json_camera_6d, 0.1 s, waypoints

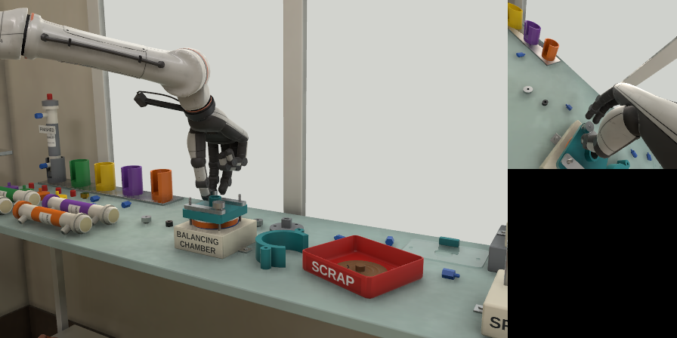R -95 42 1148, 2 98 19, 39 -18 90, 35, tips 21 38 177, 34 94 178, 9 95 178, -14 57 93, -30 55 84. Camera 375, -1 -98 -19
{"arm": {"position": [-0.095, 0.042, 1.148], "rotation": [-0.921, -0.057, 0.384, 0.388, -0.183, 0.903], "gripper": 0.035, "thumb": [0.021, 0.038, 0.177], "index": [0.034, 0.094, 0.178], "middle": [0.009, 0.095, 0.178], "ring": [-0.014, 0.057, 0.093], "little": [-0.030, 0.055, 0.084]}}

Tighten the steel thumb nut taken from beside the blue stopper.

{"arm": {"position": [-0.095, 0.042, 1.148], "rotation": [-0.921, -0.060, 0.385, 0.389, -0.184, 0.902], "gripper": 0.025, "thumb": [0.021, 0.043, 0.177], "index": [0.034, 0.087, 0.178], "middle": [0.009, 0.090, 0.178], "ring": [-0.014, 0.056, 0.093], "little": [-0.030, 0.055, 0.084]}}
